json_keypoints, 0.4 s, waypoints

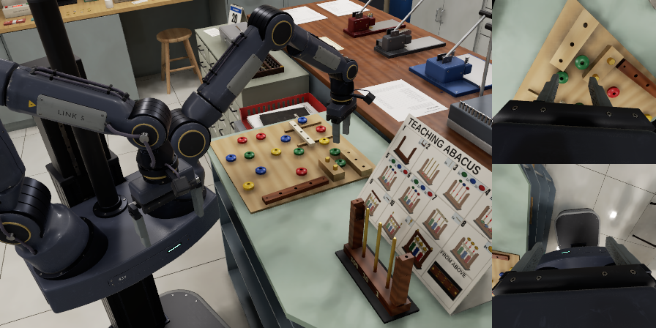R 308 16 1040, 0 0 -100, 0 -100 0, 110. L 127 720 852, 2 0 -100, 22 -97 0, 52. Base. Camera 927 -244 1613, -67 48 -57, 63 77 -9
{"right": {"points": [308.4, 16.2, 1159.6, 308.2, 81.1, 1039.5, 308.2, -48.9, 1039.6]}, "left": {"points": [124.8, 719.8, 971.5, 135.5, 684.9, 851.6, 119.5, 755.1, 851.4]}, "base": [0.0, 0.0, 0.000]}

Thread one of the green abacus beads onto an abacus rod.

{"right": {"points": [308.5, 15.7, 1159.6, 308.4, 80.6, 1039.5, 308.4, -49.4, 1039.6]}, "left": {"points": [84.9, 740.4, 925.2, 91.6, 705.1, 805.1, 79.7, 776.1, 805.2]}}
